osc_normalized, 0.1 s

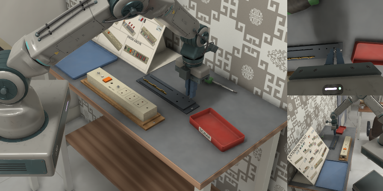R 570 231 51, 0 -1 -100, 67 -75 0, 8. Base. Camera 434 -976 951, -1 80 -60, 100 1 -1

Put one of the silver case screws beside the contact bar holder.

[0.001, 0.005, -0.007, 0.000, 0.000, 0.000, 1.00, 0.000, 0.000, 0.000]
